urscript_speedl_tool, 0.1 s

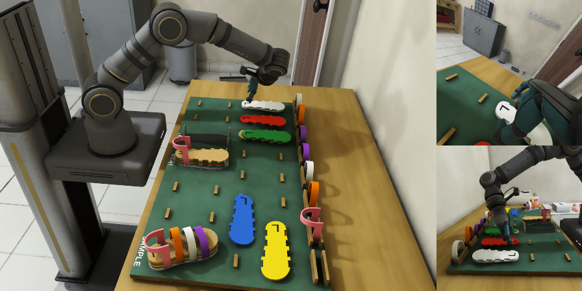R 103 577 1021, -34 94 3, 10 0 99, 30, tips 13 9 92, 13 68 91, 5 37 62. Base. Camera 650, 1 61 79, 100 -1 0

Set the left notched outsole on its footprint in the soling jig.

speedl(in_tool([-0.082, 0.040, 0.029, 0.01, -0.60, 0.00]), a=5)
rq_move(168)
set_thumb([0.000, 0.000, 0.000])
set_index([0.000, 0.000, 0.000])
set_middle([0.000, 0.000, 0.000])
set_base([0.000, 0.000, 0.00])
